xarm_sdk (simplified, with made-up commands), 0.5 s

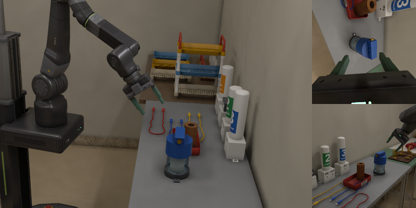R 557 -136 1106, 59 6 -81, 80 12 59, 80. Camera 899 -1628 1743, -20 90 -38, 97 24 6
arm.set_servo_cartesian([557.1, -136.0, 1105.6, 143.8, 1.2, 97.8])
arm.set_gripper_position(615)

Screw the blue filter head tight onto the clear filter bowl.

arm.set_servo_cartesian([542.5, -133.8, 1109.8, 140.1, 1.3, 97.9])
